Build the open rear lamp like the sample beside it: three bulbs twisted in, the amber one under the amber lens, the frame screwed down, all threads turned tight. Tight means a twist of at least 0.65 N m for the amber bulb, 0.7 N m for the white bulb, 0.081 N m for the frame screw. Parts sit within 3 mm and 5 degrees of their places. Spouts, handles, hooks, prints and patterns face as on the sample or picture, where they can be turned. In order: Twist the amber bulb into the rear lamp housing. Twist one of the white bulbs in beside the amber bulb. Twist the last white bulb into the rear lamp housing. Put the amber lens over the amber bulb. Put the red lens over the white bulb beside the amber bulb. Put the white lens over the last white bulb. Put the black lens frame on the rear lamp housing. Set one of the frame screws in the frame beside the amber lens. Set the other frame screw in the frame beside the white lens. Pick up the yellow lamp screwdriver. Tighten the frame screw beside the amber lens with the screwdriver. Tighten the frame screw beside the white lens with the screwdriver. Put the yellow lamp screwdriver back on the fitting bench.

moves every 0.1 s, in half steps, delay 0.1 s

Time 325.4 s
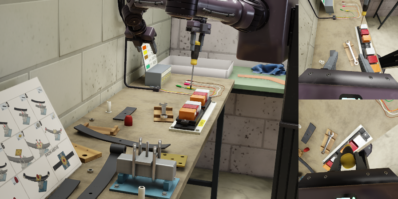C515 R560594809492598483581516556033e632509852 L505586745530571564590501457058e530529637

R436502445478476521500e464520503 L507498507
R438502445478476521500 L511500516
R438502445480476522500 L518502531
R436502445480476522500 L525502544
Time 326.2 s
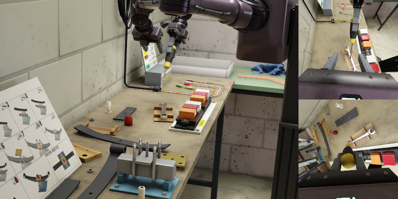C515 R529595784475582448544557569033e615518852 L513587760530571564590500457058e525528644

R468498470491490516500e472510493 L521500535
R482498481494494509500 L514500520
R494498491 L508498509
hold
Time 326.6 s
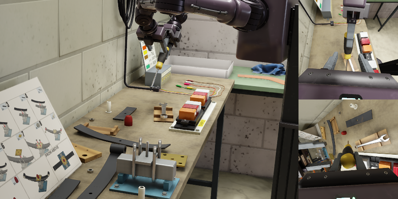C515 R522596779472575441532566568033e609520851 L516588767530571564590500457058e522528650

hold
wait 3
L501500496
hold
hold
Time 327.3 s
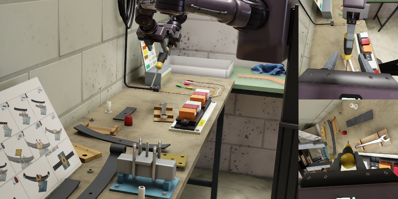C515 R522596779472575441532566568033e609521851 L516588767530571564590500457058e522528650

hold
L505506507
L509514515
L512524522
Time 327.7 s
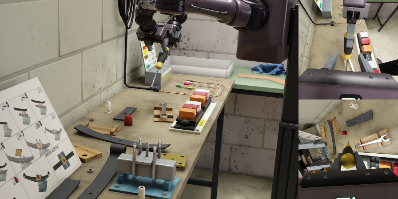C515 R522596779472575441532566568033e609521851 L516588767530571564590500457058e522528650

L516530527
L516532529
L516530529
L515524524
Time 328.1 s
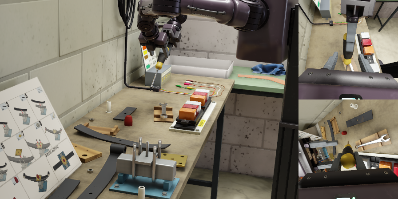C515 R522596779472575441532566568033e609521851 L519595773530571564590500457058e519531656

L512520518500500500500
L509512513
L505508507
hold
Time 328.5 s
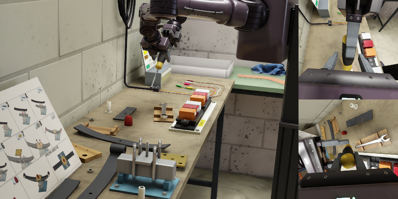C515 R522596779472575441532566568033e609521851 L521599778530571564590500457058e517533660

hold
L502498498500500500493
hold
hold
hold
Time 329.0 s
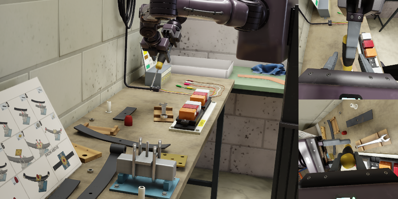C515 R522596779472575441532566568033e609521851 L521600778530571564590500457051e517533661

L504498499500500500493
hold
L502498500500500500493
hold
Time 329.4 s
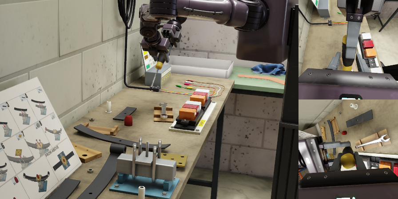C515 R522596779472575441532566568033e609521851 L521600778530571564590500457044e517533661

L502500498500500500493
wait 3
R502498500500500500522 L502498500500500502493
L502498500500500502504
hold
hold
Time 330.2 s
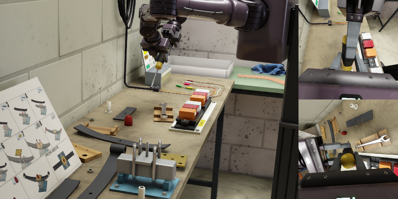C515 R522596779471575441532566568033e609521851 L521600778530571564590500457035e517533661

hold
R504498499 L504498499500500500500
hold
hold
